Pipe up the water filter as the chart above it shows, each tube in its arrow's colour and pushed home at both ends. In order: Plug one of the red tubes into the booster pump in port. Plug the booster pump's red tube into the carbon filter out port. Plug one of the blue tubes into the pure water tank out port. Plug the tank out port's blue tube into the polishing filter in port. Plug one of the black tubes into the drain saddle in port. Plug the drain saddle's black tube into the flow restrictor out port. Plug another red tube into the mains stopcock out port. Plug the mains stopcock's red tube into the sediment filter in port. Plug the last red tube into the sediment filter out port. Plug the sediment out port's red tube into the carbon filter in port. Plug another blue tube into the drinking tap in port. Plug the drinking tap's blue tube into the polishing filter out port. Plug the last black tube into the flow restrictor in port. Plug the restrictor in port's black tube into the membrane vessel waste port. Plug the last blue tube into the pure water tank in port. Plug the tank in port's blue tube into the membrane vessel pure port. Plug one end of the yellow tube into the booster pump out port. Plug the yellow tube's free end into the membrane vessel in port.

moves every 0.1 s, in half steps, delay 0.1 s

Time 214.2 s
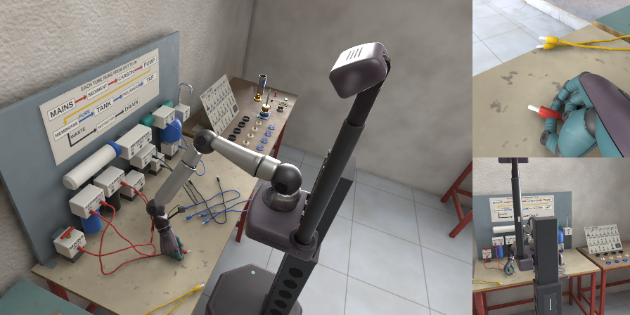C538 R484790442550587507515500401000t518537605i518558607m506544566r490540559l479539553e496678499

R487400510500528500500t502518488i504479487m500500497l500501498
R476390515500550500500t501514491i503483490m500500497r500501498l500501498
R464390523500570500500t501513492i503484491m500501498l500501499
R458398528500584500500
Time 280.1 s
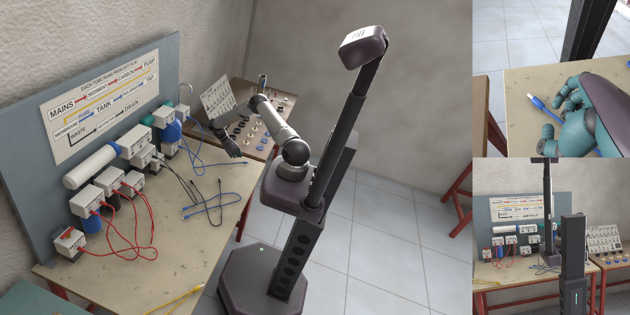C538 R542779611540587530559500419012t518528606i517567608m506543574r490540566l479539559e553674580

R501500497500500500500
hold
R505500496500502500500
R527510492498512501500
R551522486499522503500
R563534485499532503500
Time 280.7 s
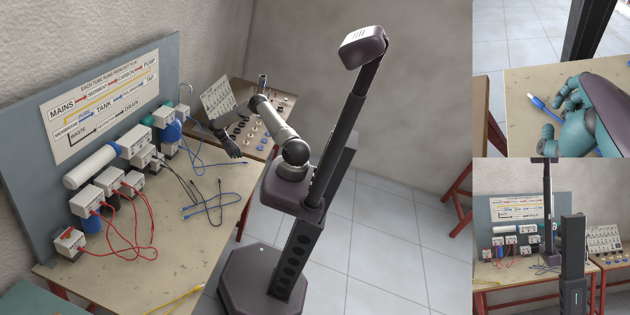C538 R543779611541587529557500418012t518528606i517567608m506543574r490540566l479539560e555675581

R561540485499536503500
R549542487499538503500
R534542489499538503500
R519540494499528503500
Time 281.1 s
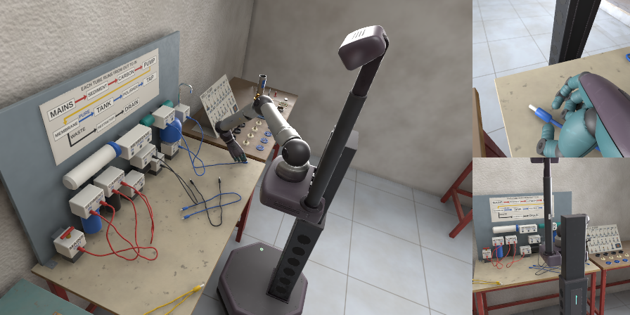C538 R552786609544587520541500409012t518528606i517567608m506543574r490540566l479539560e561679584

R511538495
R504532498
R504526498500502500500
hold
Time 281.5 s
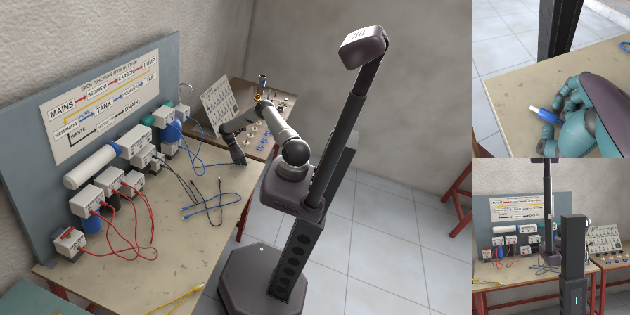C538 R554791608545588515532500405012t518528606i517567608m506543574r490540566l479539560e562685584

R501508497
hold
hold
Rt499502501i500498501
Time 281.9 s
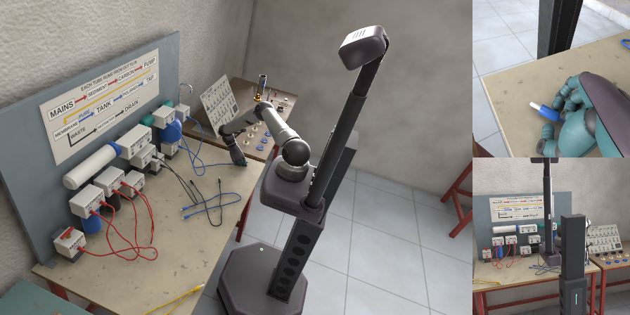C538 R554792608546588515532500405012t518528606i517567607m506543574r490540566l479539560e562685584

R501502497t499505501i500496501
R501502497500498500500
Ri500495500
Ri500495500
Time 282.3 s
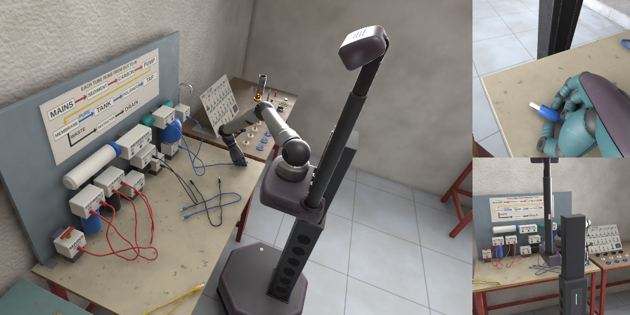C538 R554792608546588515532500405007t518531607i518564608m506543574r490540566l479539560e562685584

R502502499500498500500i500495500
Rt499497500i500495500
R503502497500498500500i500495500
Rt499499500i500499500
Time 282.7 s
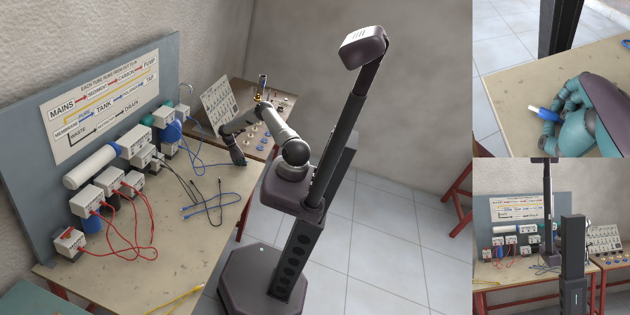C538 R554792608545588516533500406004t518531606i518559608m506543574r490540566l479539560e562685584

R502502499500496500500t501513494i502489493m500500498r500500498l500500499
Rt503526485i505479484m500500497r500500497l500500497
R502500499t504533476i507473475m500500497
R501492497500502500500t504531478i507473477m500500497r500500497
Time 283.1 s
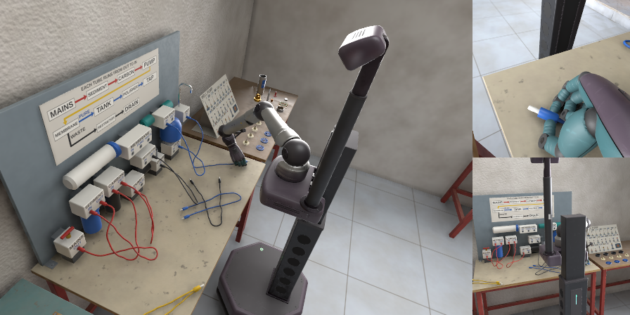C538 R554793608545588516534499406000t518535605i519557606m506543572r490540564l479539558e562685584

R501482497501506502500t504529480i506474479m500500497r500500497l501501498
R501466497t504525483i506475482m500500497l501501498
R503450497501502502500t503521487i505478486m500500497r500500497l501501498
R512438483502490499500t502517490i504481489m500500497l500500498
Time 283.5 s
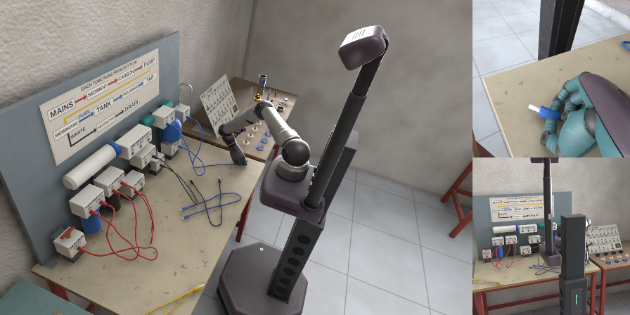C538 R554790608545588515533500405000t518537605i519558607m506543568r490540561l479540555e563682584

R522428470503476501500t501513492i503484491m500500497r500501497l500500498
R512420457505456502500m500500497l500500498
R494414452508440503500
R469412450509428505500t502514492m500501498r499501498l500501498
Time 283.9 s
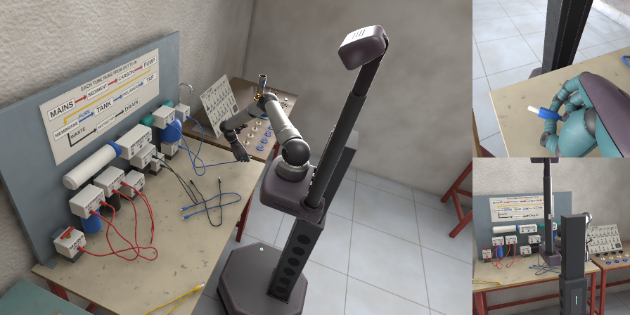C538 R556780605542588523545502411000t518535605i519558608m506543565r490541558l479540553e565666583

R450412452510422507500
R436414454508420507500
R426416459508420507500t503516491i503483489m500501499r500501499
R421418461506420508500t502515492i502485490
